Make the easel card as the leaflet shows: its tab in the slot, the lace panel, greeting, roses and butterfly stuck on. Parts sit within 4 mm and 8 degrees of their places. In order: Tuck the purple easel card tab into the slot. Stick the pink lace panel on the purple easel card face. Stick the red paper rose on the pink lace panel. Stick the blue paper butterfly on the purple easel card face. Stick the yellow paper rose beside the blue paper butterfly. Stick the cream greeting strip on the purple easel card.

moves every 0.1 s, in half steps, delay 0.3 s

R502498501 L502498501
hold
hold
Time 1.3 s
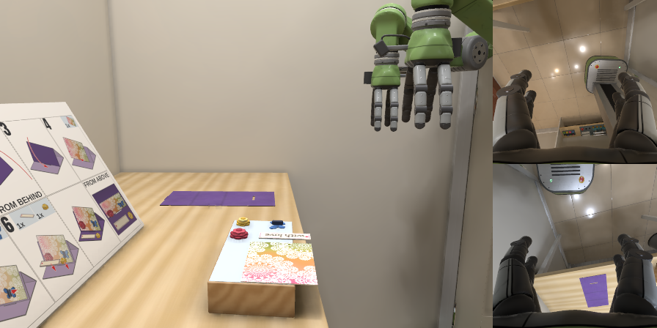C510 R591516494500600500475500403126t518426647i518574647m482574647r482426647e658469528 L581508416500600500524500597126t518574647i518426647m482426647r482574647e649470441

hold
R504500502
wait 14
B503500504
B509499513
B518499525
B528499538
L494502504 B537499550
B544499561
R493502501 B550500569
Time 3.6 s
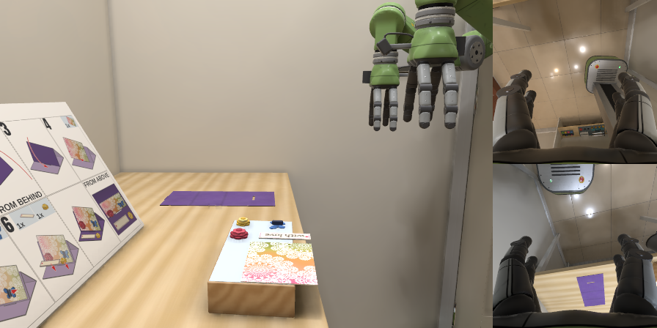C510 R588516491500600500479500402126t518426647i518574647m482574647r482426647e653469528 L581507413500600500521500598126t518574647i518426647m482426647r482574647e648470441

B554500575
B556501578
B557501580
B557501579
B555500576
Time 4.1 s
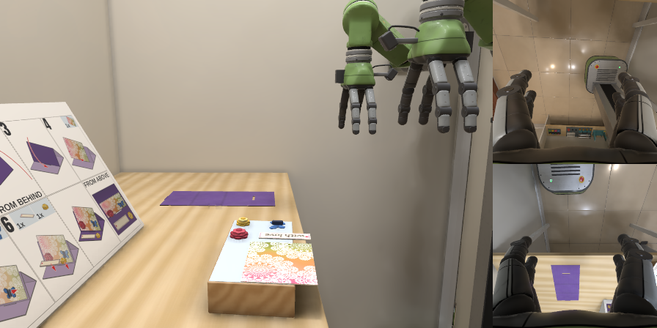C510 R565516474500600500501500400126t518426647i518574647m482574647r482426647e622469524 L576508396500600500499500600126t518574647i518426647m482426647r482574647e636470438

B550500570
B545499562
B538499552
B530499541
B520499529
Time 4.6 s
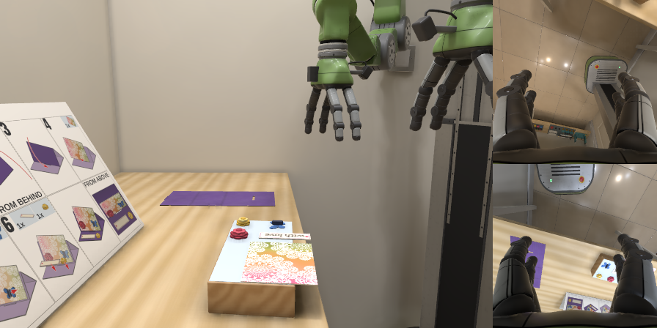C510 R545516445500600500529500404126t518426647i518574647m482574647r482426647e586469509 L577508373501600500471500596126t518574647i518426647m482426647r482574647e623470430

B511499516
hold
hold
hold
hold
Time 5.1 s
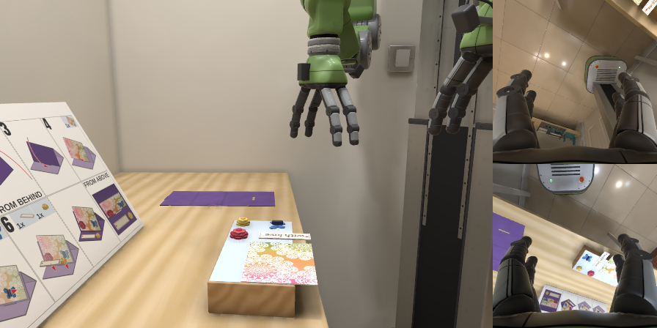C510 R538516430500600500541500409126t518426647i518574647m482574647r482426647e570469499 L579508363501600500458500591126t518574647i518426647m482426647r482574647e618470426

hold
hold
hold
hold
hold
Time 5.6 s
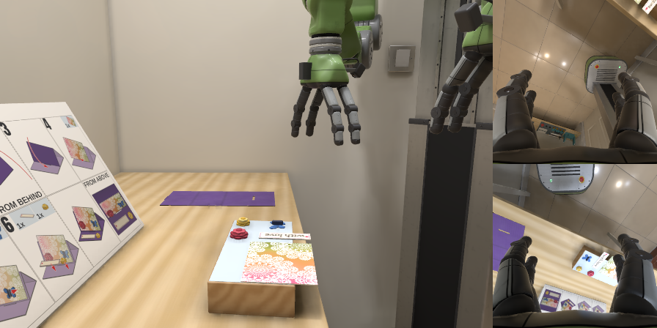C510 R539516430500600500541500409126t518426647i518574647m482574647r482426647e570469499 L580508363500600500458500591126t518574647i518426647m482426647r482574647e618470426

R503500503 L503498503
R501508503e498510499 L501508503e498510499
R499524502e498526499 L499526502e498526499
R499542502e500540500 L499542502e500542500
R501550503e500548500 L501550503e500548500
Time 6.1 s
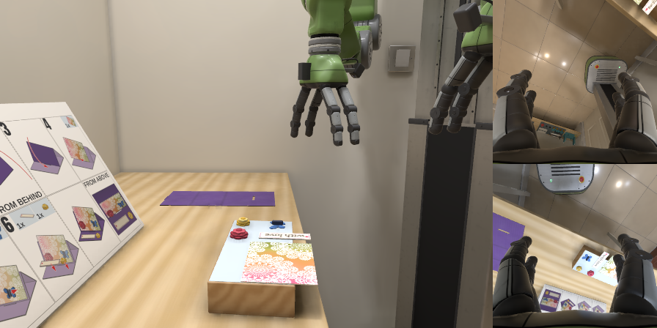C510 R539516430500600500541500409126t518426647i518574647m482574647r482426647e570469499 L580508363500600500458500591126t518574647i518426647m482426647r482574647e618470426

R501550503e500550500 L501550503e500550500
R501544503e500546500 L503542503e500546500
R501530503e500534500 L501528503e498534499
Re500520500
hold
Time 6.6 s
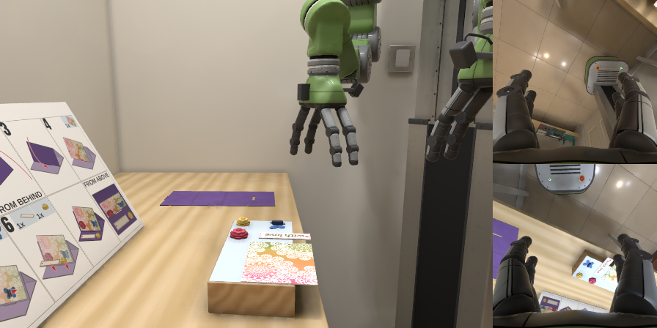C510 R538527430500600500541500409126t518426647i518574647m482574647r482426647e570479499 L580519363501600500458500591126t518574647i518426647m482426647r482574647e618480426

hold
R498500504 L498500504t500499500i500501500m500501500r500499500
R489496506500498500500t500506500i500494500m500494500r500506500 L478502506497502503500t500494500i500506500m500506500r500494500
R476492509500496500500t500512500i500489500m500489500r500511500 L454506511494504504500t500488500i500512500m500512500r500488500
R461488514498496499500i500489500m500489500r500511500 L428508515491506505500t500489500i500512500m500512500r500488500e489510495
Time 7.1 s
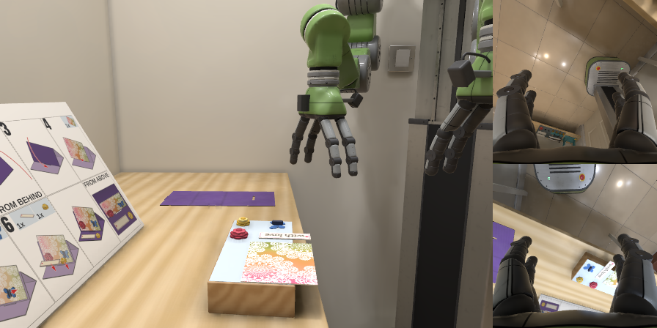C510 R538531430500600500541500409126t518426647i518574647m482574647r482426647e570484499 L580522363500600500458500591126t518574647i518426647m482426647r482574647e617484426

R450484515499494497500t500509499i500489499m500489499r500511499 L410510516490508509500t500491500i500511500m500511500r500489500e483510493
R440480518499492497500t500506500i500489500m500489500r500511500 L402512521489510510500t500494500i500511500m500511500r500489500e482514492
R435480520498492499500t500505500i500489500m500489500r500511500e485488496 L398514524488510512500t500495500i500511500m500511500r500489500e475520492
R434480522498492499500t500506500i500488500m500488500r500512500e472476494 L399514533488510512500t500495500i500511500m500511500r500489500e476520496
R434480522498492499500t500507500i500489498m500489498r500511498 L402512541488510512500t500493500i500504500m500504500r500496500
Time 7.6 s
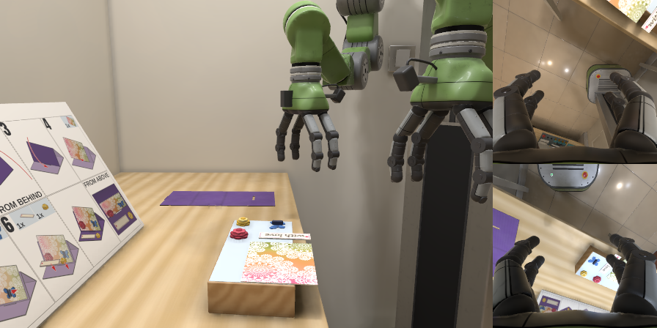C510 R529528433502600500545499411104t518440647i518559647m482559647r482441647e567482498 L563525366496600494463504593103t518560647i518441647m482441647r482559647e615486424

R434482526498490499500t500508500i500489494m500489494r500511494 L408512552489510515500t500492500i500504500m500504500r500496500
R435490531498490499500t500508500i500488488m500488488r500512488 L413514561491510516500t500492500i500504500m500504500r500496500
R436494533498490499500t500508499i500488486m500488486r500512486 L417514567491510516500t500499500i500507500m500507500r500493500
R439500537498488499500t500509494i500496493m500496493r500504493 L421514573491508516500t500488499i500525497m500525497r500475497
R442506543498488499500t500509491i500497494m500497494r500503494 L427514579493510517500t500499500i500501500m500501500r500499500
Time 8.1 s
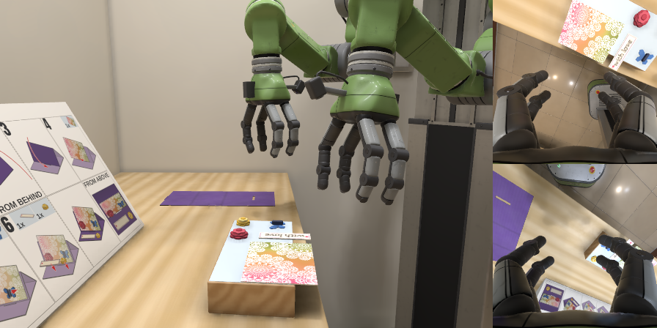C510 R512524438503600498552497415076t518450647i518541643m482541643r482459643e560477497 L537529375485598485470510595082t518550647i518452647m482452647r482548647e609490423

R443512545496488498500t500510488 L433514584496510515500t500496500i500505500m500505500r500495500
R446518549496488498500t500505494 L442514590496510515500t500503500i500488501m500488501r500512501
R450522550498488499500t500503495 L449516593495510517500
R455524550498488499500t500502496 L454514596497510518500
R456524551496488498500t500503497i500499500m500499500r500501500 L461514601499510517500
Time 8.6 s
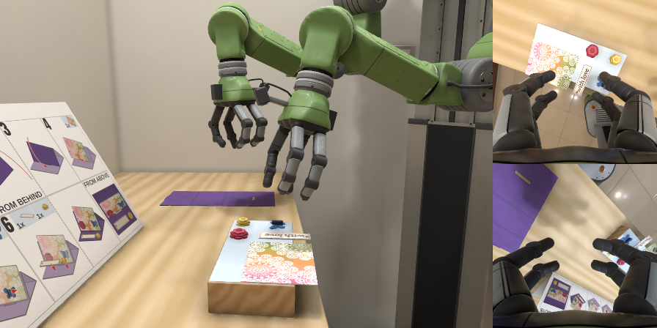C510 R495525448506600496561493421051t518465636i518532631m482532631r482468631e552475498 L516533394472594480477514596066t518544647i518462647m482462647r482538647e606494427

R456526551496488498500t500503501i500494499m500494499r500506499 L468514604499510517500
R455526550498488499500t500499501i500500501m500500501r500500501 L475516604499510517500
R455526550498488499500t500500498i500501500m500501500r500499500 L482514603500510515500
R455526550498488499500 L490514605502510516500
R455524550496488498500t500501498 L498514606504510517500
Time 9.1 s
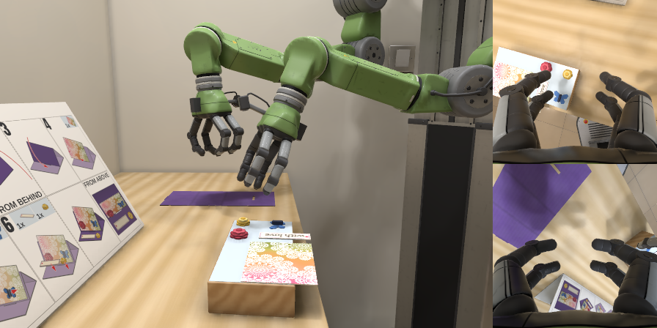C510 R483532461509599494569490428045t518468633i518529630m482529630r482471630e545476501 L505537420457588480483514598074t518545647i518456647m482456647r482544647e607496431

R455524550496486500500 L504514608504510517500
R455524550497488501500 L511514607504510517500
R455524550498488499500e460488513 L518514606504512515500
R455524548498488499500 L525514604506512516500
R457524549498488499500 L530514602506510516500
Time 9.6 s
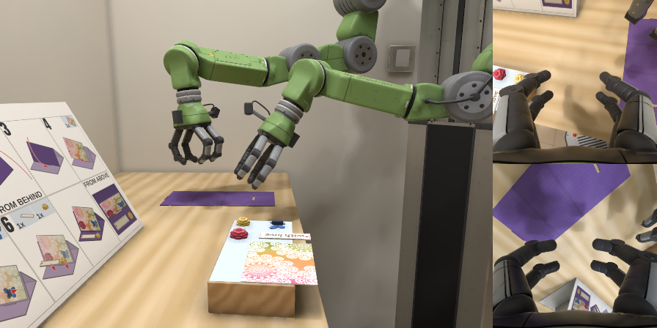C510 R470539474512599493577486438047t518468631i518532630m482532630r482468630e536476505 L502540448444581485489511599074t518545647i518455647m482455647r482544647e610499435

R461522544497490501500 L536514598509510515500
R466518538497490501500 L541514596510510513500
R474514530497492501500 L542514590510510513500
R479510524500494500500 L539510582508510512500
R487508516500496500500 L534508563507508509500
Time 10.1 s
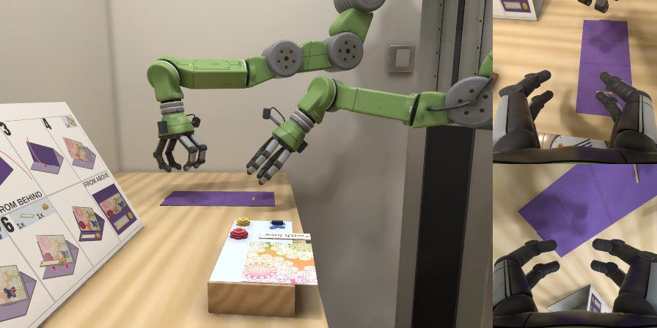C510 R459546486514599492583483446047t518468631i518532630m482532630r482468630e525473508 L508544475432573494497505600074t518545647i518455647m482455647r482544647e615501436

R489504510 L525506543506506507500
R495502507499498502500 L514504523
hold
hold
hold
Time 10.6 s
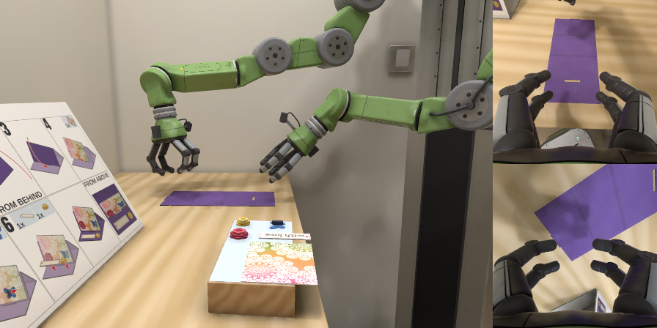C510 R453549491516598491585482450047t518468631i518532630m482532630r482468630e519471510 L516546492426567502503500600074t518545647i518455647m482455647r482545647e617503436

hold
hold
R505496498 L503498497
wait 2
L503498499
hold
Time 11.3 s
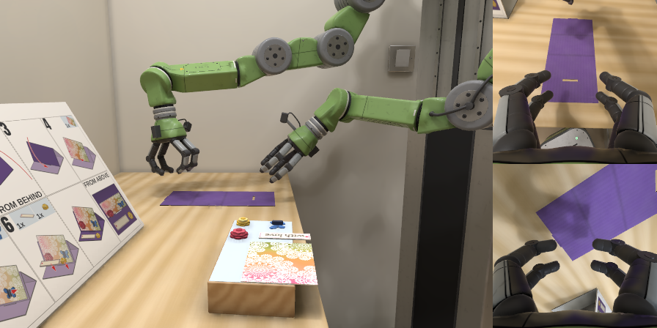C510 R453549491515598491585483451047t518468631i518532630m482532630r482468630e519472510 L516546493426567503504500600074t518545647i518455647m482455647r482545647e617503436

R503502499 L503502499
R506516496 L501520503499500502500
R508534491e502526496 L499540506e497502503
R512548488e502520496 L498546506e492508508
R510550487 L498542504
R509544489 L499532502
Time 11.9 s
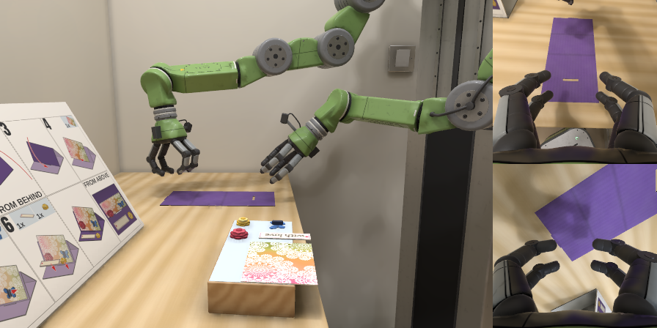C510 R454550491515598491585483451047t518468631i518532630m482532630r482468630e519472510 L516548493426567503504500600074t518545647i518455647m482455647r482545647e617503436

R506534492 L502522501
R507518494
R503504497
L503498499
Re500508500 Le500498500
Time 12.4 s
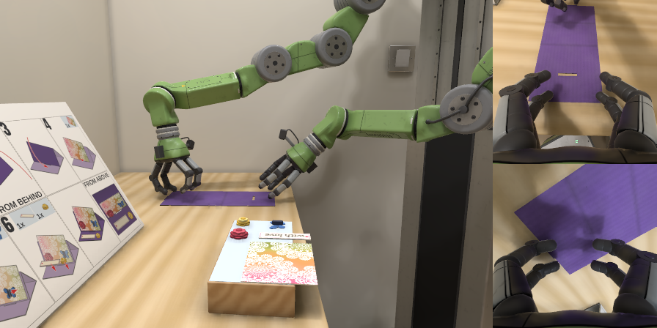C510 R456562488516598491585482451047t518468631i518532630m482532630r482468630e518476509 L515558494426567503504500600074t518545647i518455647m482455647r482545647e615505438

hold
hold
L503500499
L503504499
L503510499
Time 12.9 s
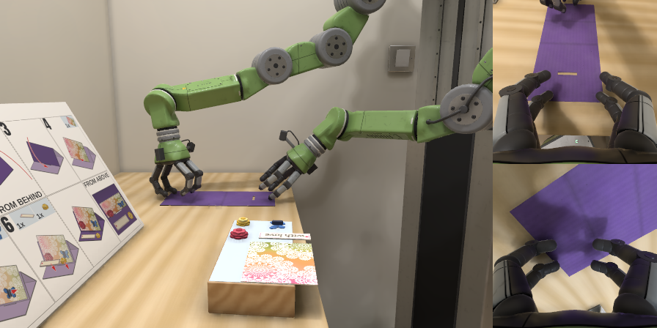C510 R456563488515598491585483451047t518468631i518532630m482532630r482468630e519478509 L515558494426567503504500600074t518545647i518455647m482455647r482545647e615505438

L503512499
L503516497
L504520491500502500500r500501500
L503522482500506500500r500502500
L503522468499510502500
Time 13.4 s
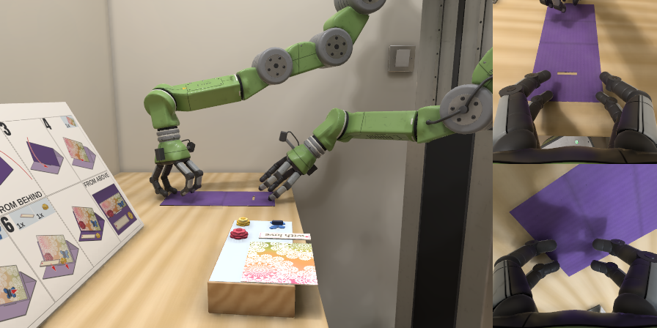C510 R456563488515598491585483451047t518468631i518532630m482532630r482468630e519478509 L515559494425566503504500600074t518545647i518455647m482455647r482544647e615505438

L502522455500516504500m500498501
L501524446500518504500m500494501r500496500
L503524442500518504500m500489502r500494501
R501498498 L504524441500518504500m500484502r500493501
L504524441500518504500m500481503r500493501
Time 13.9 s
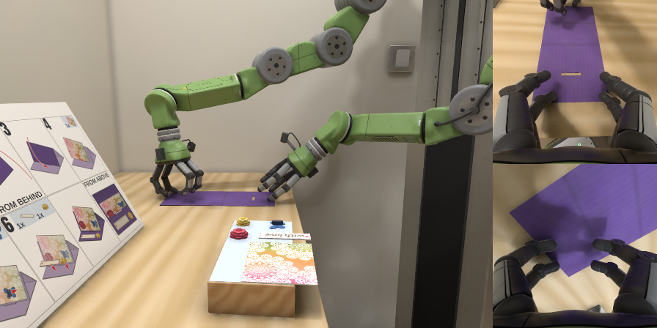C510 R456563488515598491585483451047t518468631i518532630m482532630r482468630e518478509 L515559491424564508510499599074t518545647i518455647m482464645r482550646e619505434

L504524441500518504500m500478502r500492500
L506524441498518504500m500476502
L506526441499518502500m500474501r500494500
L504526441501516503500m500473500
L506524441498516504500m500495499
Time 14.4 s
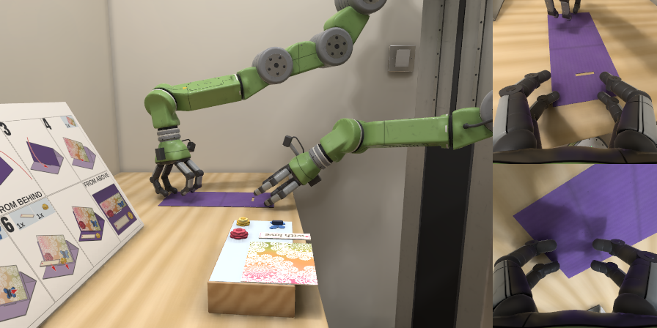C510 R456563488515598491585483451047t518468631i518532630m482532630r482468630e518478509 L514559479422559522527499596074t518545647i518455647m482466645r482546647e628504428

L507524444498518504500m500498500r500491500
L506524446498518504500m500503500r500489500
L508522451499516502500m500499500r500497500
L507522464499512502500m500496500
L507522475500510500500
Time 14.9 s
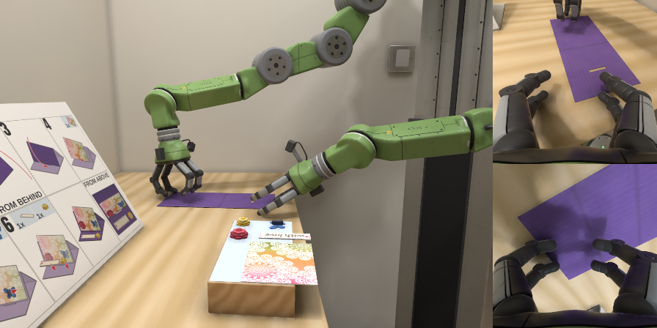C510 R456563488515598491585483451047t518468631i518532630m482532630r482468630e518478509 L513559466424554535542500591074t518545647i518455647m482451646r482545647e634504429

hold
Lr500493500
L511522496r500492500
Lm500493500
Lm500492500r500491500
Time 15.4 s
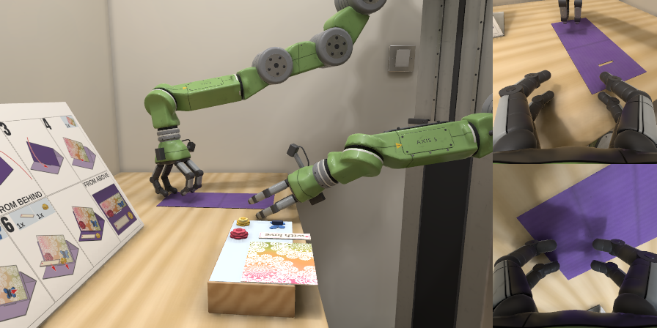C510 R456563488515598491585483451047t518468631i518532630m482532630r482468630e518478509 L513559459426551543550500586074t518545647i518455647m482457646r482548646e634507432

hold
L501498498500500500500m500491501r500490501
L503490503497500497500
L500482511r500492500
L487484540494498498500m500502500r500502500
L472490571494496499500m500505500r500506500
L463494591491496501500m500506499r500507500
L461498592494496499500
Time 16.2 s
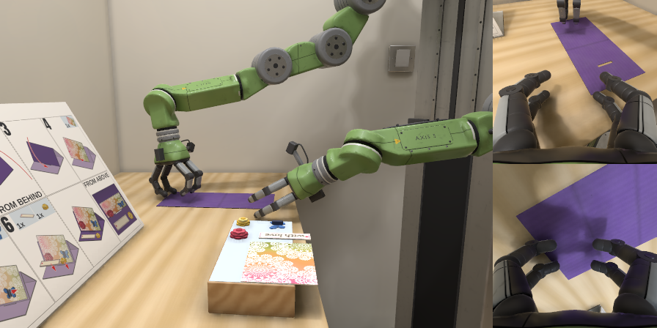C510 R456563488515598491585483451047t518468631i518532630m482532630r482468630e519478508 L513558460426553543550500586074t518545647i518455647m482449647r482539647e634506431

L461498592494496499500
L461498590494496499500
L465498581494496499500
L471500568494496499500
L481500550
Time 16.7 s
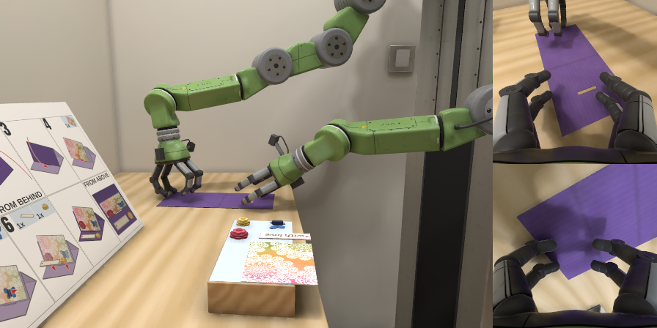C510 R456563488515598491585483451047t518468631i518532630m482532630r482468630e519478509 L503557481425556536547505588074t518545647i518455647m482455646r482545647e621505432

L488498534498498499500
L496498515
L500498504
hold
hold
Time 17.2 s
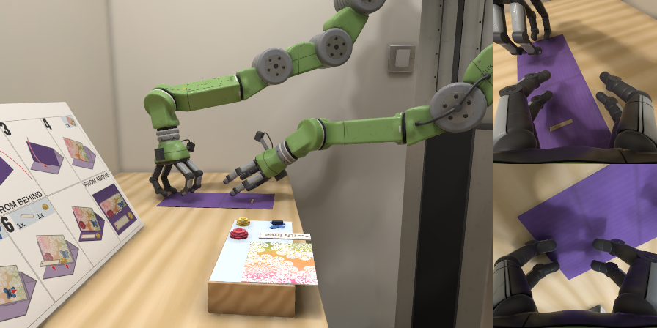C510 R456563488515598491585483451047t518468631i518532630m482532630r482468630e519478509 L496557497424557532544509589074t518545647i518455647m482455646r482545647e608504439

hold
Re494486499 L501506492501500503500e498490499
L501512483e502492496
L503508473501500503500
L509504465
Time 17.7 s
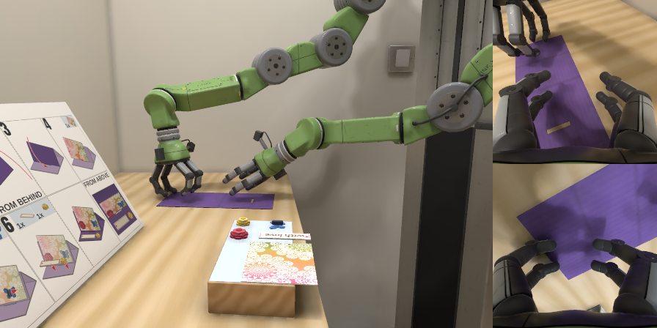C510 R456563488515598491585483451047t518468631i518532630m482532630r482468630e519478509 L495557498424557532544509589074t518545647i518455647m482455646r482545647e608504440

L514502458
L514502456
L514502458r500498500
L513502460
L513502460
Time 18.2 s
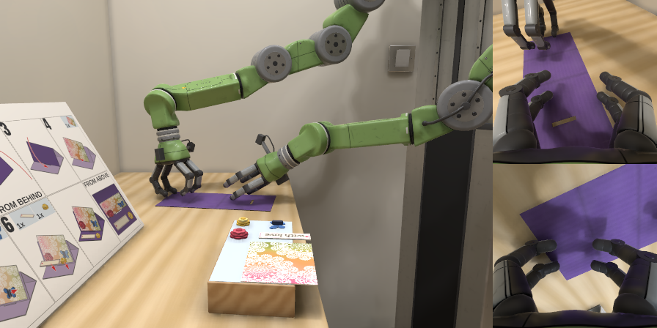C510 R456563488515598491585483451047t518468631i518532630m482532630r482468630e518477509 L497558490423556532544509589074t518545647i518455647m482455646r482546647e611503437

L513502460
L512502462
L511502470r500498500
L508502482
hold
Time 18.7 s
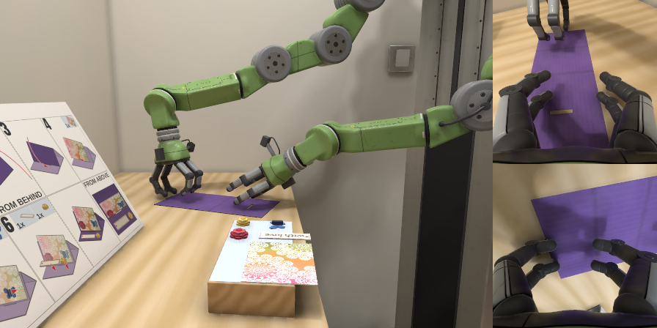C510 R456563488515598491585483451047t518468631i518532630m482532630r482468630e518477509 L499558480424556532544508589074t518545647i518455647m482455646r482546647e616503433

Lr500498500
hold
L503500499
R500498500 L503488497
R496498500500498500500 L505478493500500500500r500497500
R494500499500496500500 L518478479504500500500r500499500
R494498499500494500500 L535490463507500499500r500501500
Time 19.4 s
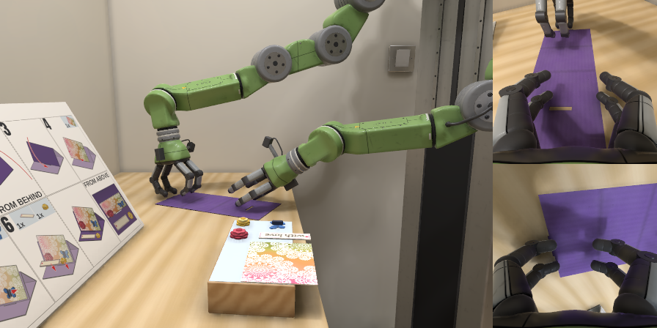C510 R456563488515598491585483451047t518468631i518532630m482532630r482468630e518477509 L500558477423556532544509590074t518545647i518455647m482455646r482545647e619503432

R494498499500494500500e488500497 L547494453509500499500e527498492
R494498499499494502500 L548498449511498500500
R496500500 L540506456508498501500
R496498500502496501500 L530514470506498502500
R496498500500496500500 L515516485504500502500
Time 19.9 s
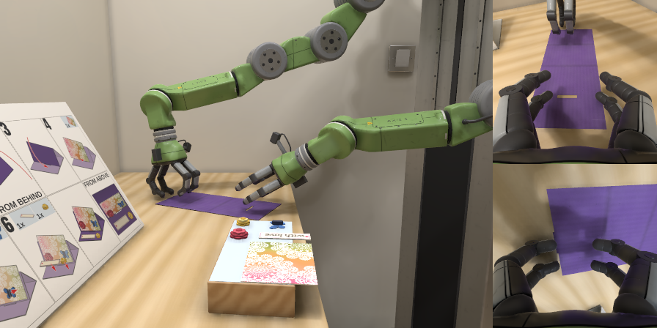C510 R454563488516598492587482454047t518468631i518532630m482532630r482468630e515475508 L506555470424556534544504590074t518545647i518455647m482455646r482544647e627502430

R496500500500496500500 L504518495
L500510500
hold
hold
hold
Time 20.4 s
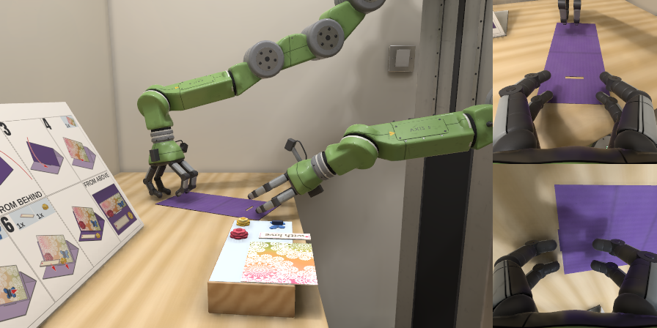C510 R452563488516598492589482457047t518468631i518532630m482532630r482468630e513474508 L512558463424553537543500590074t518545647i518455647m482455646r482545647e633502430

hold
hold
hold
L501500503
hold
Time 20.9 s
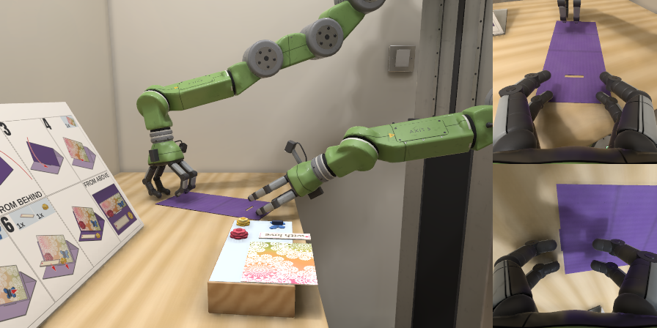C510 R452563488516598493589483457047t518468631i518532630m482532630r482468630e512473507 L512559464424553537543500590074t518545647i518455647m482455646r482545647e633502430

L502498501
hold
L503500499
L503504499
L502510501
L502514501
L503518499
L503520499
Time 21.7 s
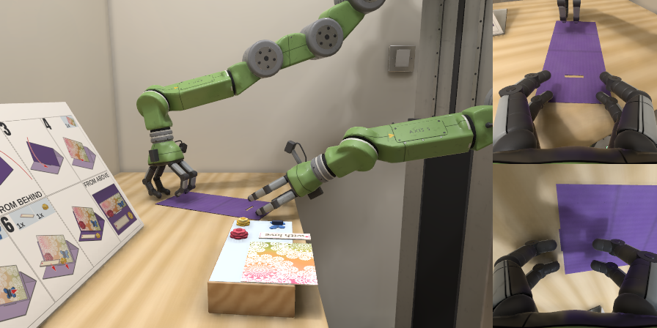C510 R452563488516598493589483457047t518468631i518532630m482532630r482468630e512473507 L512559464424553537543500590074t518545647i518455647m482455646r482545646e633502430

L504522500m500500501
Lm500499501r500499501
hold
hold
R497506501 Lr500498501
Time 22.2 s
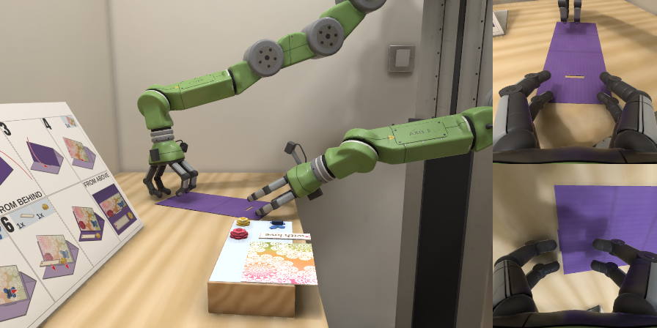C510 R452563488516598493589483457047t518468631i518532630m482532630r482468630e512473507 L512559464423552537543500590074t518545647i518455647m482456646r482546646e633503430

R497512503 L504524502m500498502
R497510503
R497506501 Lm500497502r500497502
R498504499
Lm500496501
L504524502
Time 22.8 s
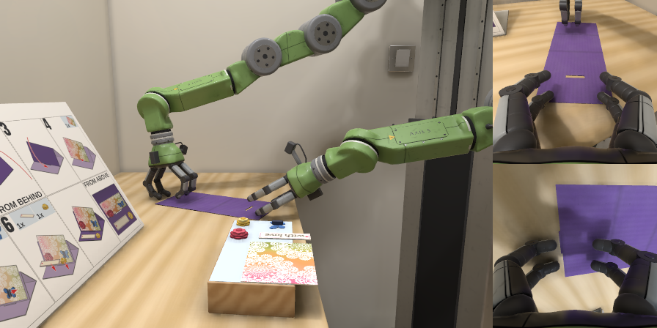C510 R452565488516598493589483457047t518468631i518532630m482532630r482468630e511473507 L512559463423552537543500590074t518545647i518455647m482457647r482547646e633503430

L504522502r500497501
Lm500496500r500496501
Lm500495500
hold
R497502501
R497504503
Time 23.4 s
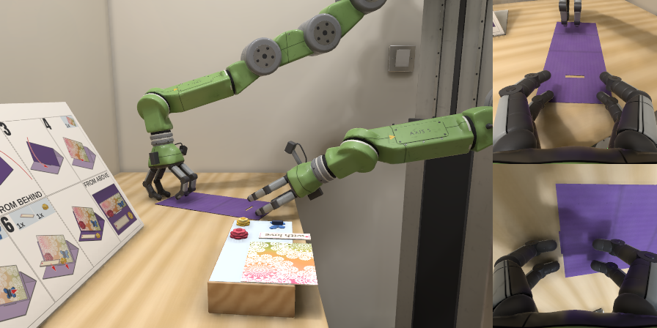C510 R452565488516599493589483457047t518469630i518532630m482532630r482468630e511472507 L512559463423552537543500590074t518545647i518455647m482456647r482546647e633503430

Lr500497500
hold
Rr500500501 Lm500495500
R500502500 Lr500496500
hold
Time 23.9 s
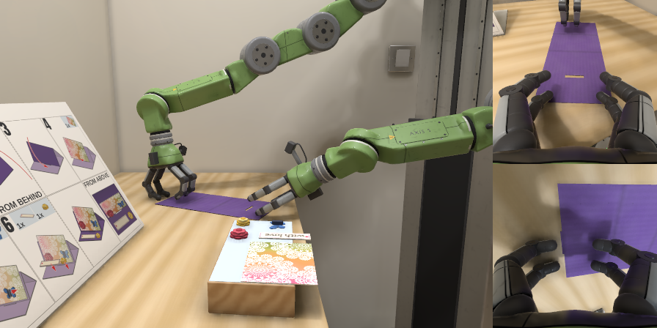C510 R451565488515599493589483457047t518469630i518532630m482532630r482469630e510472507 L512559464423552537543500590074t518545647i518455647m482456647r482545647e633503430

R505502498t500499501 Lm500495501
R511502496r500499501e519522502 Lr500496501
R511502494e523528501 Lm500495501
R511504494
R509504495
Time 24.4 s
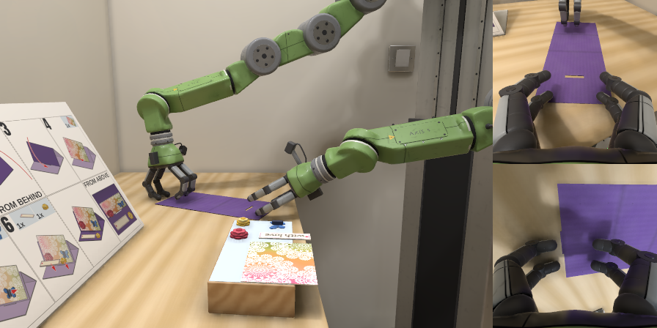C510 R452565488515599493589483457047t518469631i518532630m482532630r482469631e510472507 L512559464423552537543500590074t518545647i518455647m482455646r482545646e633503430

R508504497
hold
hold
R505504498t500502500 Lm500494501
R508504497
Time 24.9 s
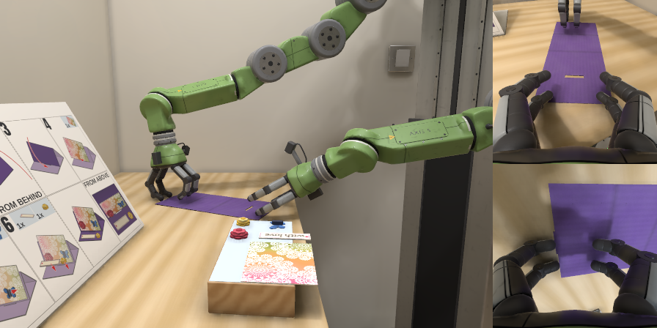C510 R453565487515599493589483457049t518467631i518532630m482532630r482468631e514477507 L512559464423552537543500590074t518545647i518455647m482455647r482545646e633503430

Rr500500499
Rt500504499
Rt500505499
Rt500506499
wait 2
R504502500t500507499
